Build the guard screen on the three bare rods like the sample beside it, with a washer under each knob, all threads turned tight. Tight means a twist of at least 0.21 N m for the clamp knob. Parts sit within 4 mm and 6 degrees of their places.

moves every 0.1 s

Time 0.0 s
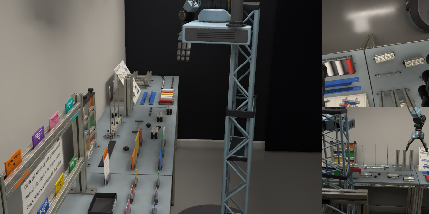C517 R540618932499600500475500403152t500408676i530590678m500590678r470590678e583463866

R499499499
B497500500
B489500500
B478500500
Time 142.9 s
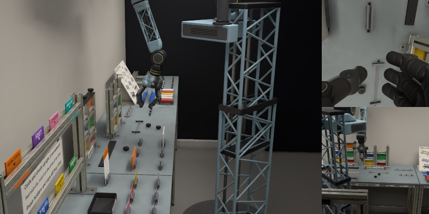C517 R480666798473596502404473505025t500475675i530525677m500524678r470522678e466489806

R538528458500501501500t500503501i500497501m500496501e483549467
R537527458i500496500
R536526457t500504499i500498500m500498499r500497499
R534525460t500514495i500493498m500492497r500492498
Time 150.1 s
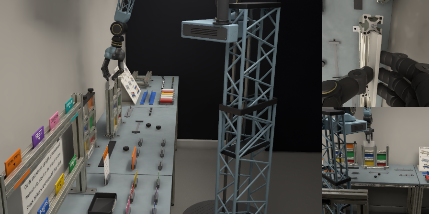C517 R427629815481598502402481505001t500486676i530511678m500511678r470510678e482453806

R501524500
R500527500
R501523500
R500516500
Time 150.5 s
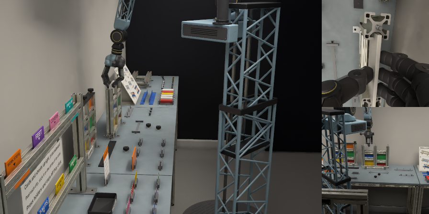C517 R427640815481598502402481505001t500486676i530511678m500511678r470510678e477462808

R501511500
R501510500t500509496i500496498m500495498r500495498
R500506500t500503499i500499500m500498500r500498500
Rt500499500i500501500m500501500r500501500
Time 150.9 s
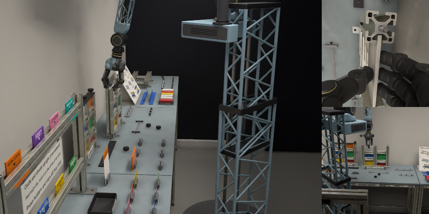C517 R427644815481598502402481505002t500486676i530512678m500511678r470511678e475466808

hold
Rt500499500i500501500m500501500r500501500
Rt500499500i500501500m500501500r500501500
Rt500497500i500503500m500503500r500503500
Rt500494500i500506500m500507500r500507500
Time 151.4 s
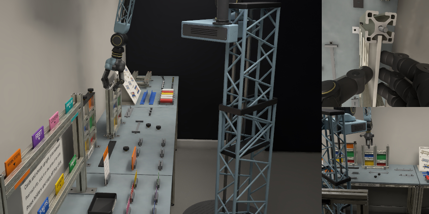C517 R427644815481598502402481505006t500483676i530514678m500513679r470513679e475466808

Ri500505500
Rt500497500m500504500
hold
hold
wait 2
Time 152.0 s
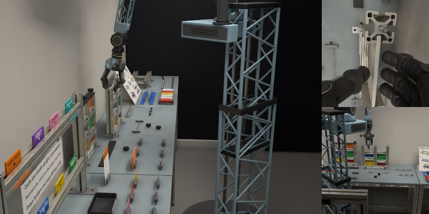C517 R427644815481598502402481505017t500479676i530519678m500519679r470519679e475466808

R500490500
R504479500
R520473499
R539476497
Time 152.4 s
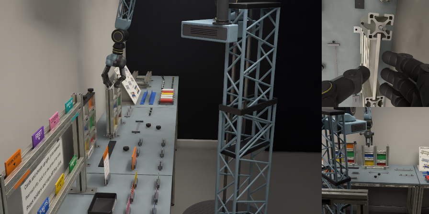C517 R430637815481598502402481505017t500479676i530519678m500519679r470519679e479459808

R552483492
R556493484i500501500
R544506468500500500500t500499499m500501499
R528517453
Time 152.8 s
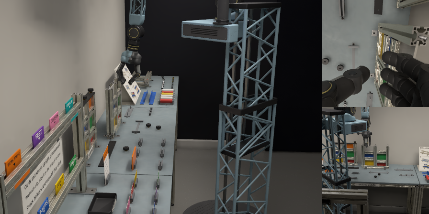C517 R452633808480598502402480505017t500479676i530519678m500519678r470519679e483451805

R515525444500500500500
R509527442500500501500
R508527442
R507527442500500501500
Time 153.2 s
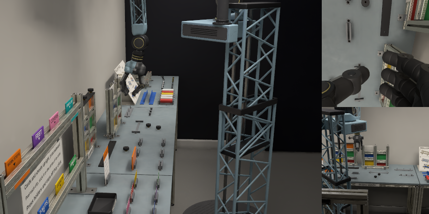C517 R457644784479598502402479505018t500478675i530519678m500520678r470519679e474461785

R506527442500500501500
R506527442500500502500
R507527443
R507527443499500502500
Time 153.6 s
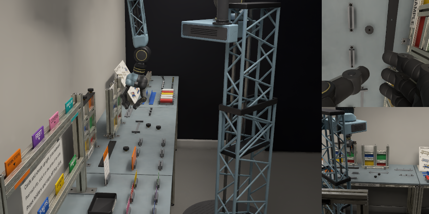C517 R460656760477597503403477505018t500478675i530520678m500520678r470519679e470473761

R507527442
R507527442
R507526442500500501500
R507526442500501502500
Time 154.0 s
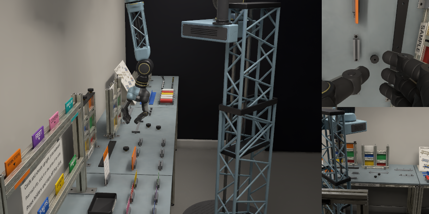C517 R463668735476597502403476505018t500478675i530520678m500520678r470519679e472485738

R507526443
R507527443500500502500
R507526444
R507524448499500501500
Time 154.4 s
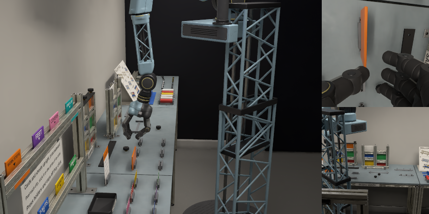C517 R466679710474596503404474506018t500478675i530520678m500520678r470519679e481497713

R505518460499500501500
R503512474
R502505487
R501501496
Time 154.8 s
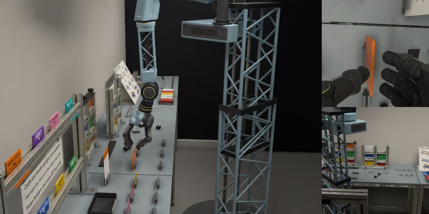C517 R467685698473596502404473506018t500478675i530520678m500520678r470519679e487503702

hold
hold
R499505506
R498512511
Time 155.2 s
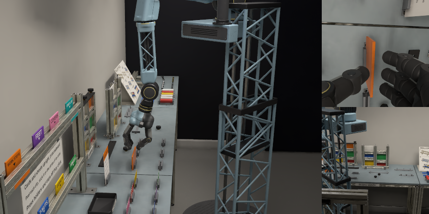C517 R467686698473596502404473506018t500478675i530520678m500520678r470519679e486504703

R497519513
R498522511500499501500
R500521505
R501518501t500501500i500498500m500499500r500497499
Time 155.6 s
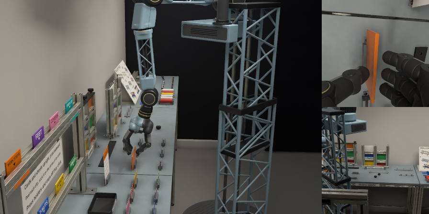C517 R466695702472596502404472505018t500478675i530520678m500520678r470519679e483513707

R500510501t500504500i500495500m500496500r500494499
Ri500495500
Rt500504500i500495500m500496500r500495500
Rt500504500i500495500m500496500r500496500
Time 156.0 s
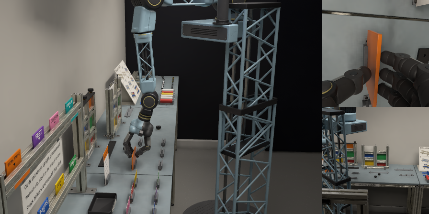C517 R466697703472596502404472505011t500482675i530515678m500516678r470513678e482515707

Rt500504500i500495500m500496500r500496500
R500500500t500504500i500495500m500496500r500495500
Rt500499500i500495500m500496500r500495500
Ri500500499m500496500r500501500
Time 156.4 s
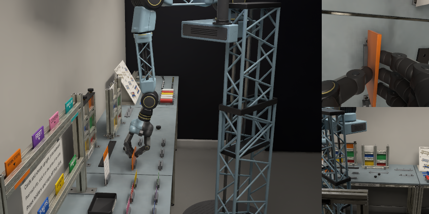C517 R466697703472596502404472505005t500484676i530511679m500512678r470510679e482515707

Rm500496500
Rt500503499i500497499m500500499r500498499
Rt500507498i500494499m500499499r500494499
Rt500511496i500492498m500497498r500492498
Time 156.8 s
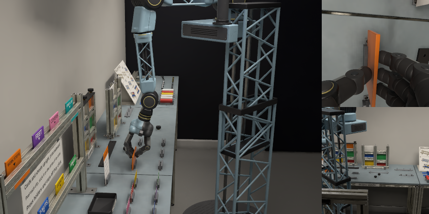C517 R466697703472596502404472505004t500483676i530509678m500510677r470509678e482515707

Rt500512495m500495498
R500498500
R500490500r500494497
R500479502t500511496
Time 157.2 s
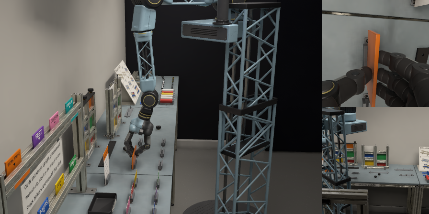C517 R466694703472596502404472505002t500484675i530509678m500509677r470508678e483514707

R498466511
R497459524500500499500
R493462540
R491469552
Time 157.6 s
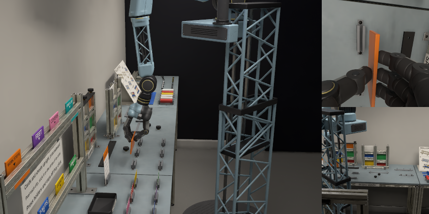C517 R464679715473596502404473505002t500484676i530509678m500509677r470508678e478498716

R491474557500501498500
R491474558
R491474557
R491474557500500499500
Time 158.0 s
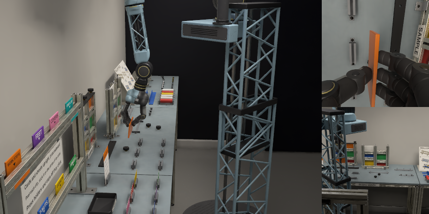C517 R460668739474597502404474506002t500484676i530509678m500509677r470508678e470487740

R491474557
R491474558500500498500
R490474557i500493497m500497499
R490474557500500499500
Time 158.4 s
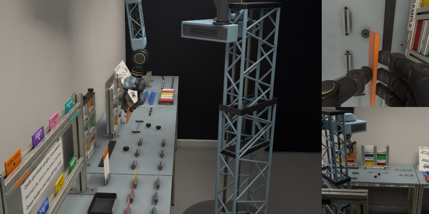C517 R456657763476597501403476506002t500484676i530509678m500509677r470508678e469475764

R491473557
R491473557500500499500
R491474557500500499500
R491474557500500498500
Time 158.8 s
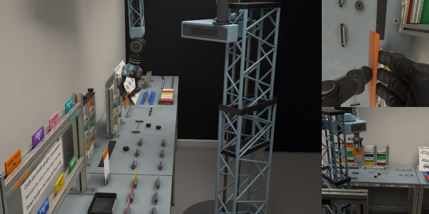C517 R452645788477597501403477506002t500484676i530509678m500509677r470508678e473464787

R491474556
R491473556
R491474557500501499500
R490474557
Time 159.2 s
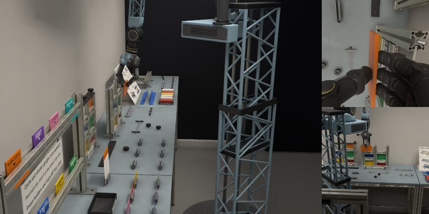C517 R447634812479598501402479506002t500484676i530509678m500509677r470508678e482454808

R490474557500500499500
R491473557
R492474555500500499500
R492476551
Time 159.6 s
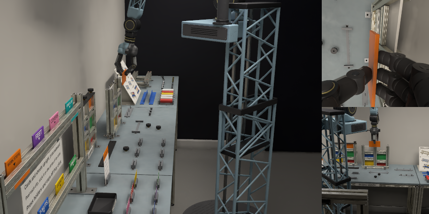C517 R443623835480598501402480506002t500484676i530509678m500509677r470508678e494447825

R493481540500500499500
R496488526
R498494512
hold
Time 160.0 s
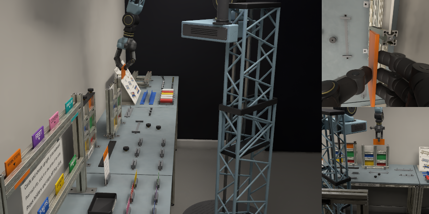C517 R442619845481598501402481506002t500484676i530509678m500509677r470508678e500445833

hold
hold
hold
R494500505i500492497m500498500
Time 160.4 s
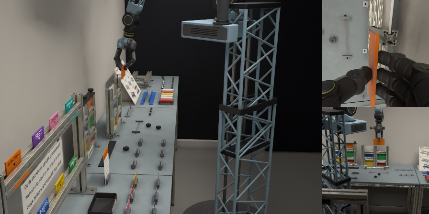C517 R441619845481598501402481506002t500484676i530509678m500509677r470508678e500445833

R486500511500500499500
R477502518500500498500
R471504521500500497500
R476509515
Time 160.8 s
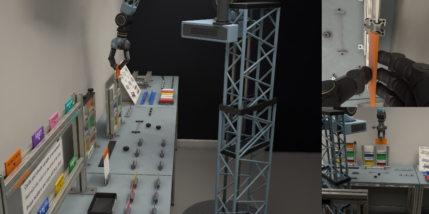C517 R431620852484599501401484506002t500484676i530508678m500509678r470509678e497450835

R485513506
R494513500
R499511499
R501510500
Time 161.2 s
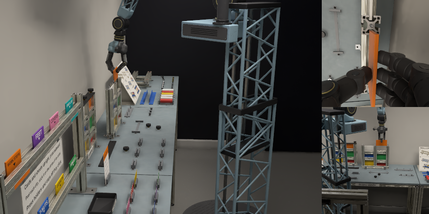C517 R429626853484599501401484506002t500484676i530508678m500509678r470509678e493456836

R501509500
R500509500
R500508500
hold
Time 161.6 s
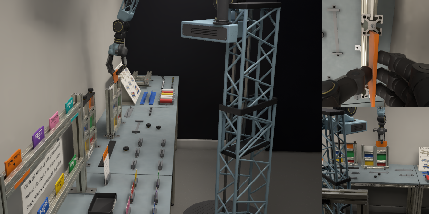C517 R429629853484599501401484506002t500484676i530508678m500509678r470509678e492459837

hold
hold
hold
R500507500
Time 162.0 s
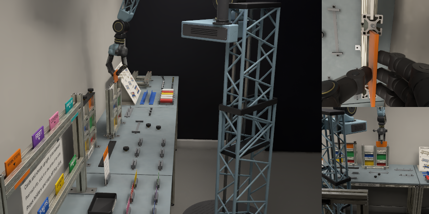C517 R429629853484599501401484506002t500484676i530508678m500509678r470509678e492459837

R500515500
R500522500
R500524500
R501521500
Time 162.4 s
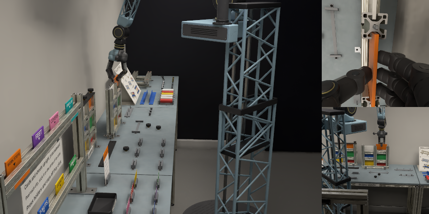C517 R429639853484599501401484506002t500484676i530508678m500509678r470509678e488465838

R501515500
R501511500
R500509500t500508497i500494497m500498499r500495498
R500505500t500503499i500498499m500499499r500498499
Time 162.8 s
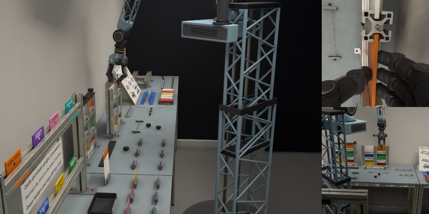C517 R429644853484599501401484506002t500484676i530508678m500509678r470509678e486470839

Rt500499500i500501500m500501500r500501500
hold
Rt500499500i500501500m500501500r500501500
R500500500i500501500m500502500r500501500
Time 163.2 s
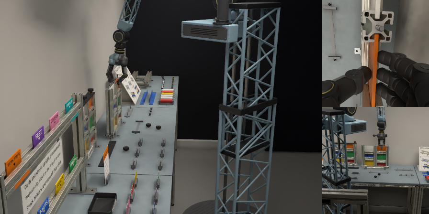C517 R429644853484599501401484506005t500482676i530510678m500511678r470510678e486470839

Rt500497500i500503500m500503500r500503500
Rt500494500i500507500m500507501r500507500
Ri500508500r500507500
Rt500498500m500505500
